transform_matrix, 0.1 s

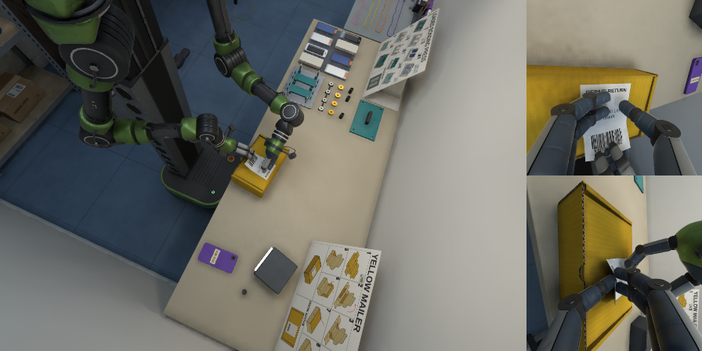R 380 -99 953, 81 20 -55, 56 1 83, 0, tips 0 -5 145, 12 8 147, -12 7 146. L 459 -114 948, -5 -40 -91, -12 -91 40, 12, tips 0 15 145, 12 -14 147, -12 -13 146. Base. Camera 538 -509 1887, -8 36 -93, 92 39 8
right matrix: -0.174 0.563 0.808 0.380 0.979 0.008 0.205 -0.099 0.109 0.826 -0.552 0.953; gripper: 0.000; thumb: 0.000 -0.005 0.145; index: 0.012 0.008 0.147; middle: -0.012 0.007 0.146
left matrix: 0.991 -0.120 -0.051 0.459 -0.130 -0.907 -0.401 -0.114 0.001 0.405 -0.914 0.948; gripper: 0.012; thumb: 0.000 0.015 0.145; index: 0.012 -0.014 0.147; middle: -0.012 -0.013 0.146
base: 0.000 0.000 0.000

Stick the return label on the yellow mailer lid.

right matrix: -0.174 0.563 0.808 0.380 0.979 0.009 0.204 -0.099 0.108 0.826 -0.553 0.953; thumb: 0.000 0.001 0.143; index: 0.012 0.000 0.143; middle: -0.012 0.000 0.143
left matrix: 0.992 -0.119 -0.050 0.459 -0.129 -0.906 -0.403 -0.117 0.003 0.406 -0.914 0.935; thumb: 0.000 0.015 0.146; middle: -0.012 -0.015 0.146
